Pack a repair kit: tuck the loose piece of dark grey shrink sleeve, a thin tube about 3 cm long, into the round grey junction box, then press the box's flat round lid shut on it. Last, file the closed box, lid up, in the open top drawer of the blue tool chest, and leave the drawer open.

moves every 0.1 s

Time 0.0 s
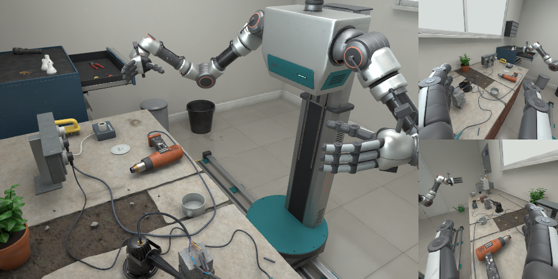C531 R433600548525507403403510476126t500425645i523574647m500574647r477574647e495627626 L564584388408507539539499592126t500576645i523426647m500426647r477426647e660622427

hold
Li500498499r500498499
Li500490495r500490495
Li500486493r500486493
Li500480489r500480489
Li500485491r500485491
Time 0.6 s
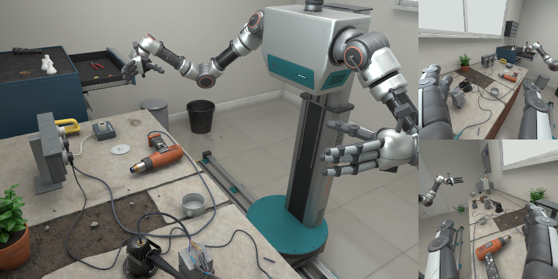C531 R433600548525507403403510476126t500425645i523574647m500574647r477574647e495627626 L564584388408507539539499592126t500576645i523408638m500426647r477408638e660622427

Li500487491r500487491
Li500491493r500491493
hold
hold
Ri500503499r500503499
Ri500511495r500511495
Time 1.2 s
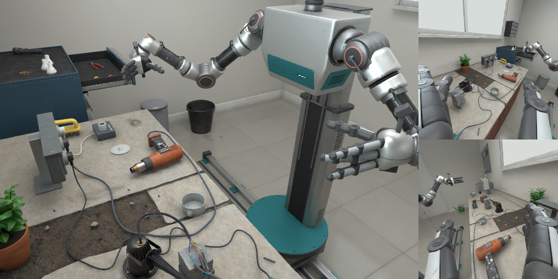C531 R433600548525507403403510476126t500425645i523575646m500574647r477575646e495627626 L564584388408507539539499592126t500576645i523399630m500426647r477399630e660622427

Ri500517491r500517491
Ri500521487r500521487
Ri500516489r500516489
Ri500511492r500511492
Ri500507495r500507495
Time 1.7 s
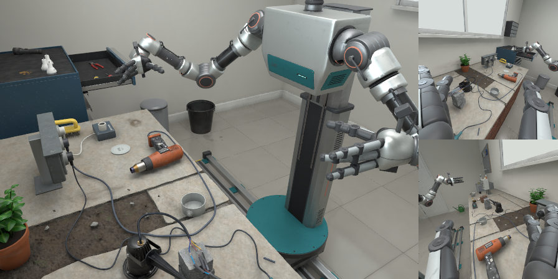C531 R433600548525507403403510476126t500424645i523599632m500574647r477599632e495627626 L564584388408507539539499592126t500576645i523399630m500426647r477399630e660622427

Ri500505496r500505496
Lm500501500
L500502500499501501500t500494500m500506500
Ri500502498r500502498 L499504500497503501500t500488500m500512500
L497509500493505502500t500489500m500512500
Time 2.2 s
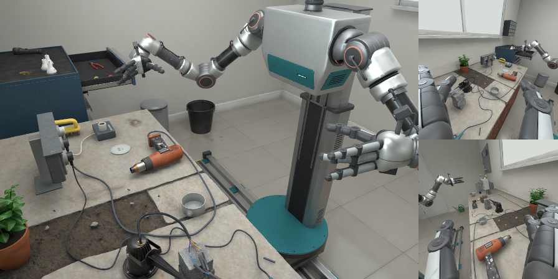C531 R433599548525507403403510476126t500424645i523600631m500574647r477600631e495627626 L564585388409507541541503591115t500567646i523399630m500435647r477399630e659622427

L496513500490508504500t500490499m500511499
L496516499488510505500t500493500m500511500
Ri500503497r500503497 L495517499487511505500t500494500m500511500
L495517500486511506500t500494500m500512500
L496517500486511506500t500493499m500512496
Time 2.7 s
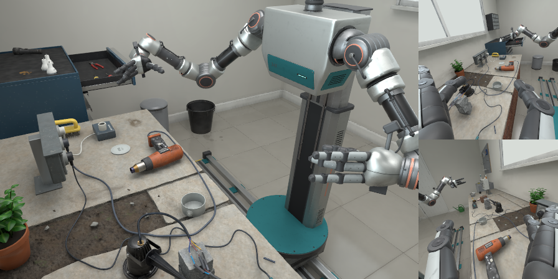C531 R433600548525507403403510476126t500424645i523601631m500574647r477601631e495627626 L562593389417509554555526580090t500558646i523399630m500451647r477399630e652623423

L496517500486511505500t500492499m500512491
L495516499486511505500t500492499m500513485
L495516499487511505500t500491499m500511488
L496516500487511505500t500491496m500511493e490493491
L496515501486510505500t500490492m500510497e497488489
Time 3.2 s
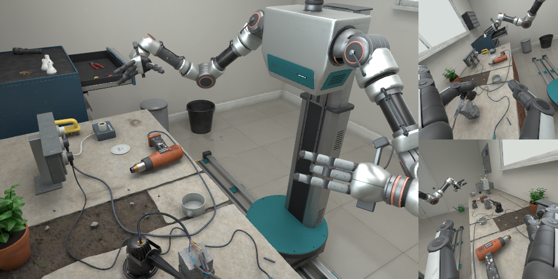C531 R433600548525507403403510476126t500424645i523601631m500574647r477601631e495627626 L559603389429517569566552554056t500545643i523399630m500472631r477399630e644620418

L496514500486510505500t500490489m500510499e500484487
L496514500486511505500t500488488m500505500e501481486
L496515500486511505500t500489491m500505500e502479485
L495515500486511505500t500492495m500505500e502478486
L496514500486511506500t500494498e499481488
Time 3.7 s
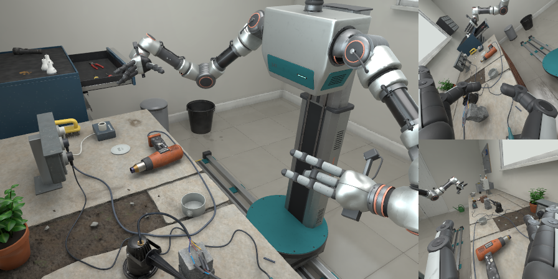C531 R433600548525507403403510476126t500424645i523601631m500574647r477601631e495628626 L557611389442530576568570524030t500529628i523399630m500482631r477399630e645610411

L496514500486510506500t500495500e496485490
L496515500486510505500t500493501e496484490
L496515500486511505500e496484490
L496515500486511505500t500495500e496486492
L495515501487511505500t500495499e495489494
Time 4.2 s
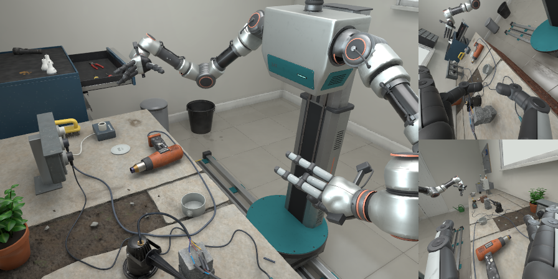C531 R433600548525507403403510476126t500424645i523601631m500574647r477601631e495628626 L555620389454544577561579491021t500522629i523399630m500483630r477399630e642602405

L495514501487511506500t500500499i500499499m500502499r500499499e493494496
L496514500486510506500t500497498i500501501m500508497r500501501e493500498
L496514501486510505500t500500499i500499499m500501500r500499499e496496497
L496515501486511505500t500496499i500501500m500504498r500501500e497494497
L496515501486511506500t500499501i500498498m500496502r500498498e496498498
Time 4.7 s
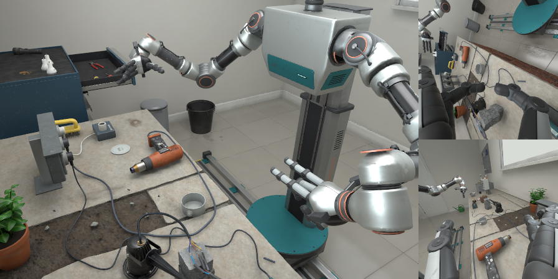C531 R433599548525507403403510476126t500424645i523601631m500574647r477601631e495627626 L553628389464559572547578459014t500519628i523401632m500488629r477401632e639600403

L496515501486511506500t500499501i500497497r500497497
L496514501486511505500i500497498r500497498
L496514501486511505500i500496496r500496496
L496515502486510505500i500497497m500499500r500497497
L496515502486510506500i500498498r500498498
